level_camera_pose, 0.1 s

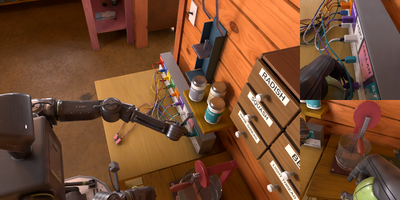R -13 869 276, -2 93 37, 100 0 5, 12, tips 15 28 125, 15 65 125, 6 44 74, -10 41 66, -22 39 59. L 204 1070 633, 64 77 1, 42 -33 -85, 0, tips 9 -38 123, 15 -60 126, 7 -45 63, -10 -43 56, -22 -42 51. Base. Camera 1125, 1 78 62, 100 -1 0
R497717319498593537600500505012t500500500i500500500m500500500r500500500l500500500 L551768408564577501542467415000t500500500i500500500m500500500r500500500l500500500 B500500500

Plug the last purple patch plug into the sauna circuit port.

Rt500499500i499501500 L553768408564577501541467415000t510471486i507534483l501501500
